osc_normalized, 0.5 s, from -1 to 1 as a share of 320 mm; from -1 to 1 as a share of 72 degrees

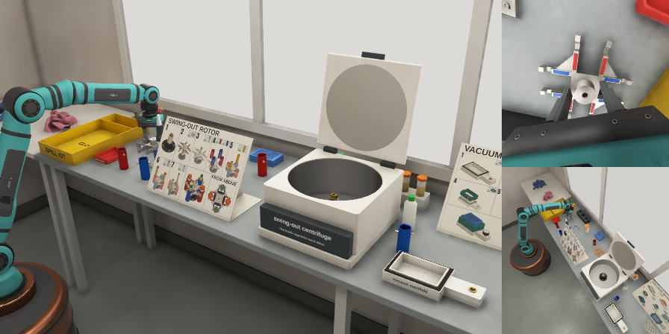R 860 36 856, 0 0 -100, -64 77 0, 52. Base. Camera -303 -1893 1773, 61 66 -44, 72 -69 -3

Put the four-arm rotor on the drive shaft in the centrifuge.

[0.000, 0.000, -0.001, 0.000, 0.000, 0.000, 0.54, 0.000, 0.000, 0.000]
